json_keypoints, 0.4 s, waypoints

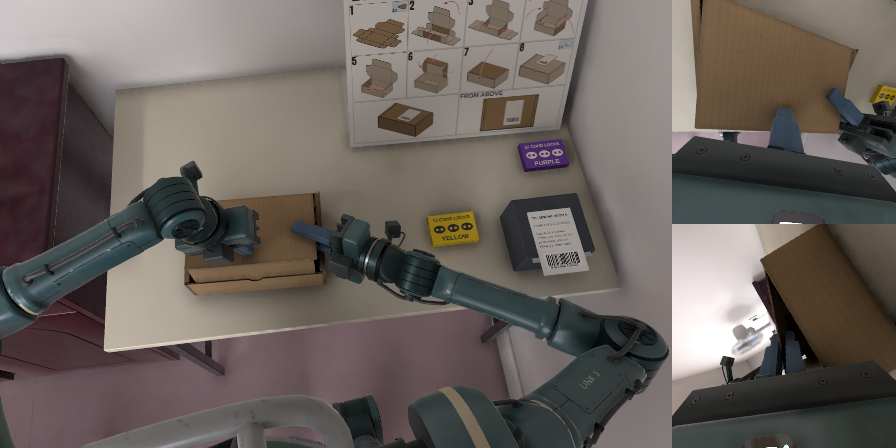R 455 -129 876, 66 72 -20, -32 3 -95, 7. L 443 -37 909, 3 -27 -96, -21 -94 26, 0. Base. Camera 116 -96 1709, 37 -10 -92, -30 -95 -1
{"right": {"points": [375.6, -215.4, 900.1, 459.1, -128.9, 889.2, 450.5, -128.1, 863.7]}, "left": {"points": [439.3, -5.2, 1024.6, 441.0, -46.8, 911.6, 445.2, -27.9, 906.5]}, "base": [0.0, 0.0, 0.000]}

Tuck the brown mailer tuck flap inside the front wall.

{"right": {"points": [375.6, -215.5, 900.3, 461.5, -129.2, 896.3, 448.1, -127.9, 856.6]}, "left": {"points": [438.7, -5.4, 1025.1, 440.4, -47.2, 912.2, 444.7, -27.9, 906.9]}, "base": [0.5, -0.3, 0.000]}
